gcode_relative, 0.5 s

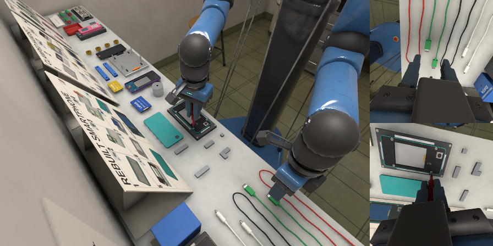R 404 13 100, 0 -1 -100, -35 93 -1, 13. L 396 332 103, 0 0 -100, 100 -1 0, 43. Base. Camera 693 349 605, -38 -50 -78, -78 63 -2

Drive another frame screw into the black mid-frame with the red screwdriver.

T1 G91 G1 X-0.1 Y-0.4 Z0.0 A0.2 B-0.2 C-61.1 S0.1
